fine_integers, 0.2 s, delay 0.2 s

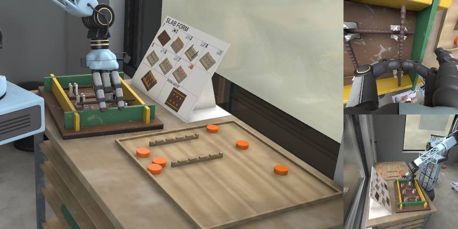R 647 225 867, -12 -25 -96, -41 -87 28, 0, tips 0 -13 156, 30 95 176, 0 10 159, -30 99 175. Camera -492 -1059 1556, 70 60 -39, 67 -74 6
64663,22455,86709,27998,-6209,-867,26,0,-1314,15639,3034,9540,17619,0,1042,15898,-3034,9949,17491

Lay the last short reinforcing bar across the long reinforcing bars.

64673,22498,84876,28005,-6215,-862,0,0,577,14338,3034,9617,17567,0,-1988,13625,-3034,9941,17497
